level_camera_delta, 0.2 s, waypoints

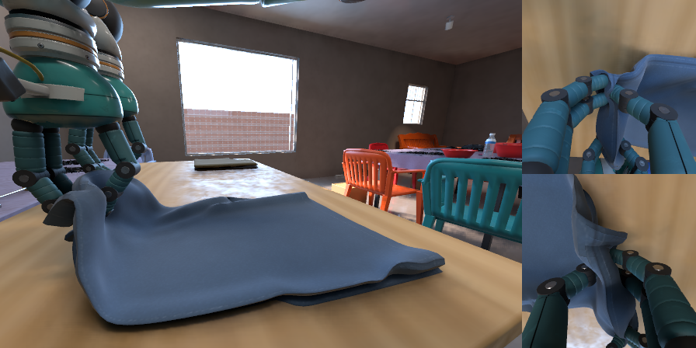R -199 77 204, 1 100 0, -96 1 -30, 1, tips 0 -13 145, 12 5 147, -12 5 147. L -250 58 309, 1 100 -5, 94 1 35, 0, tips 0 8 144, 12 -9 146, -12 -7 145. Base. Head -3 11. Camera 150, 0 20 98, 100 0 0

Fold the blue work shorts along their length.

R506487500500500500499t500525487i500480490m500479489 L503495501503500500500t500479489i500517490m500516492 B499500500 E500501
